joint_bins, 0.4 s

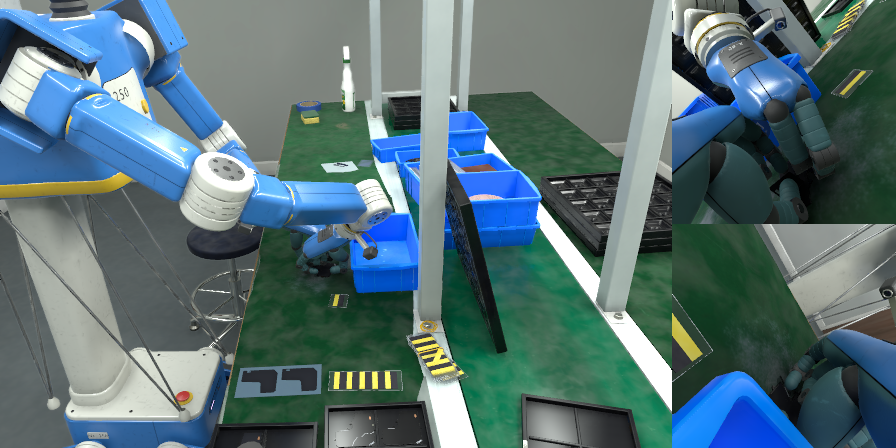R joints 56 24 -69 57 -77 90 32, 495 -51 694, 1 31 -95, -100 2 -1, 14, tips 16 27 105, 18 68 107, 6 44 69. L joints 22 22 -61 105 -16 -67 65, 486 -25 703, 24 -5 -97, -95 20 -25, 3, tips 18 -33 106, 18 -58 108, 6 -43 74. Torso joints 571. Base. Camera 607 -1076 1345, -7 89 -46, 100 5 -5

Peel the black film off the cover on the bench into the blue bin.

128 128 128 128 128 128 128 30 128 128 128 128 128 128 128 128 128 127 128 128 129 127 127 128 5 128 130 128 129 132 128 128 128 128 128 128 128 128
